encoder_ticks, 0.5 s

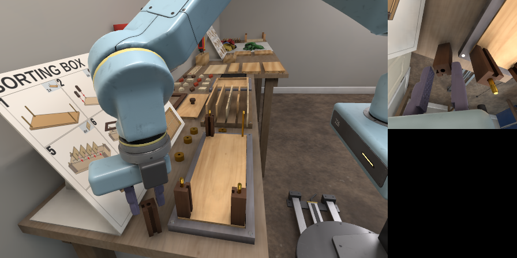R joints -17 58 31 77 -50 63 -87, 574 347 49, 0 0 -100, -81 -59 0, 28. Torso joints 527. Base. Camera 443 574 297, 23 -86 -46, -97 -22 -7
1850,2709,2401,2926,1479,2762,1057,28,527,0,0,2048

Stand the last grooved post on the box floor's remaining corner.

1847,2723,2397,2923,1477,2750,1064,28,527,0,0,2048
